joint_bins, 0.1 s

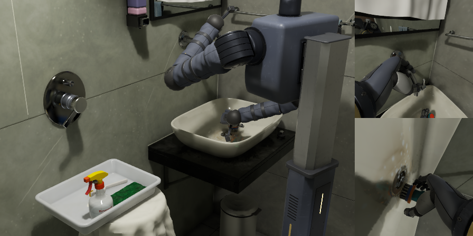R joints 19 15 -53 68 -44 -70 30, 544 -251 772, 19 -85 -49, 97 25 -5, 74, tips 15 2 124, 21 91 125, 4 91 125, -13 91 122, -27 92 108. L joints 59 6 -53 103 20 -74 80, 574 -138 1212, 22 -64 -74, -97 -3 -26, 20, tips 15 -23 124, 16 -72 126, 6 -43 74, -10 -40 66, -22 -39 59. Torso joints 811. Base. Camera -911 1148 1622, 75 -54 -38, -58 -81 0

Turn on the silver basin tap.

127 129 130 131 131 129 126 197 128 128 128 128 128 128 128 128 128 128 128 128 128 128 128 128 128 128 128 128 128 128 51 128 128 128 128 128 128 128 128 128 128 128 128 128 128 128 128 128 128 128
